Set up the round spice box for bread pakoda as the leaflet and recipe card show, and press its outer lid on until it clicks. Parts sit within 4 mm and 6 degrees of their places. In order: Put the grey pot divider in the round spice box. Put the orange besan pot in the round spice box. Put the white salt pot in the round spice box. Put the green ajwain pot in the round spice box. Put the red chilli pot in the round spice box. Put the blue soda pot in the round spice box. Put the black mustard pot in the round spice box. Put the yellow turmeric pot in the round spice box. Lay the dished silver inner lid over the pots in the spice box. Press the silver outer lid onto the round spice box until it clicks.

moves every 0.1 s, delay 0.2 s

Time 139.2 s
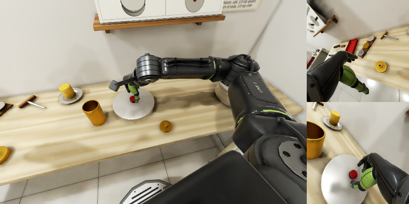C548 R480595348497600504440495580035t515512624i515581625m506544574r490540566l479539560e572556340 L368559268497600502581504442096t515512623i521394624m504394625r487393622l472396602e380545183

R501502500e500499500
hold
R501499500
Rt500506500i500495500
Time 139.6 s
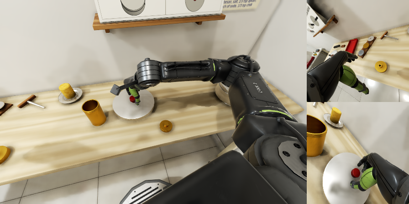C548 R480598348497600504440495580035t515512624i515581625m506544574r490540566l479539560e573556339 L368559268497600503581504442096t515512623i521394624m504394625r487393622l472396602e380545184

hold
Rt500506500i500495500
Rt500504500i500495500
Rt500503500
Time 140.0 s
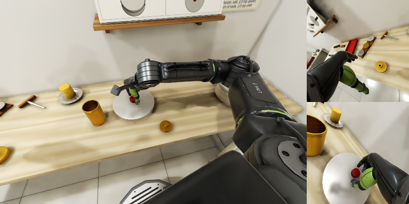C548 R480598348497600504440496580028t515517624i515577625m506544574r490540566l479539560e573556339 L368559268497600502581504442096t515512623i521394624m504394625r487393622l472396602e380545183

Rt500503500i500496500
Rt500504500i500496500
Rt500504500i500496500
Rt500504500i500496500
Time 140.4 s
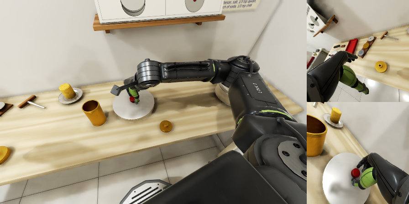C548 R480598348497600504440495580022t515521624i515573625m506544574r490540566l479539560e573556339 L368559268497600502581504442096t515512623i521394624m504394625r487393622l472396602e380545183

Rt500504500i500496500
Rt500504500i500496500
Rt500499500i500496500
Ri500496500
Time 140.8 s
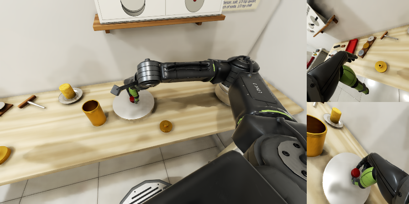C548 R480598348497600504440496580017t515524624i515569625m506544574r490540566l479539560e573556339 L368559268497600502581504442096t515512623i521394624m504394625r487393622l472396602e380545183

Rt501510498i501491498m500500499r500501499l500501499
Rt502522494i503482494m500500497r500500497l500500497
Rt503530490i504474490l501500497
Rm500500497r500500497l501500497
Rt502528490i504474490m500500497r500500497l501501497
Rm500500497r500500497
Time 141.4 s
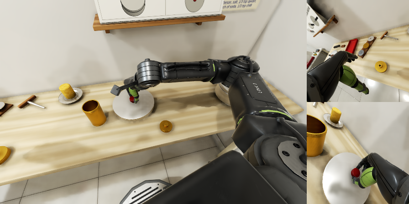C548 R480598348497600504440496580013t515526624i515566625m506544571r490540563l479539557e573556339 L368559268497600502581504442096t515512623i521394624m504394625r487393622l472396602e380545183

Rm500500497r500500497l500500498
Rm500500497r500500497l500500498
R501498500
R501491500m500500497r500501497l500501498
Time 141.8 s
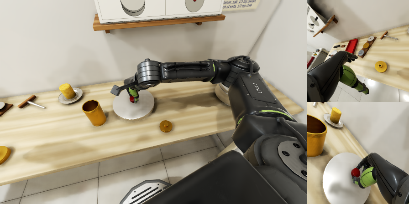C548 R480598348497600503440496580013t515526624i515566625m506544568r490540560l479540554e573556339 L368559268497600502581504442096t515512623i521394624m504394625r487393622l472396602e380545183

R503481500
R510471501
R520464503m500501498r500501499l500501499
R532463506500501500500
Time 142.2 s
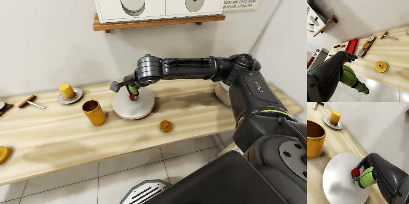C548 R481593348497600503440496580013t515527624i515566625m506544565r490541557l479541552e573555339 L368559268497600502581504442096t515512623i521394624m504394625r487393622l472396602e380545183

R542466509
R549473510500501500500r499501499
R552479510500501500500
R554484511500502500500e547493468
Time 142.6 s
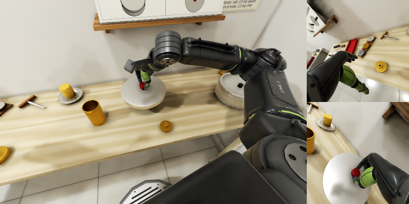C548 R495579351497600504441495580014t515527624i515566625m506545563r490541557l478541551e584549336 L368559268497600502581504442096t515512623i521394624m504394625r487393622l472396602e380545183

R554488511
R555492511500502500500
R555495511
R555497512499502500500
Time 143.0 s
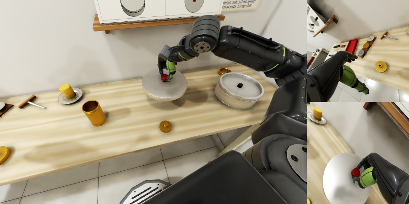C548 R517573356497600504443495582014t515527624i515566625m506545563r490542556l478542551e604546323 L368559268497600502581504442096t515512623i521394624m504394625r487393622l472396602e380545183

R555499512499502499500
R555500512500502499500
R555501511500502500500
R555501511500502500500e516499466
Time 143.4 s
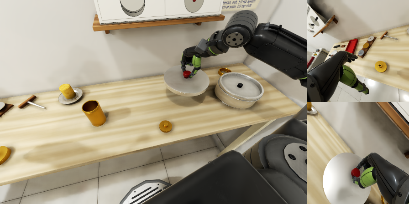C548 R541573362498600504445496583014t515527624i515566625m506545563r490542556l478542551e618546306 L368559268497600502581504442096t515512623i521394624m504394625r487393622l472396602e380545183

R555501511500502500500e513502470
R554500512
R554499512500502500500
R554499512
